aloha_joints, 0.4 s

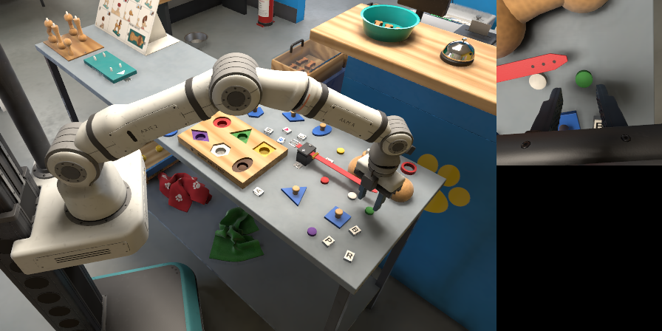R joints 11 58 59 0 63 -36, 753 -139 48, 0 0 -100, 42 -91 0, 40. Torso joints 502. Base. Camera 297 -693 814, 16 69 -70, 98 -22 0
[0.199, 1.020, 1.031, 0.002, 1.093, -0.637, 0.36, 0.502, 0.000, 0.000, 0.000]

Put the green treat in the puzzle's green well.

[0.203, 1.058, 0.985, -0.004, 1.093, -0.666, 0.36, 0.502, 0.000, 0.000, 0.000]
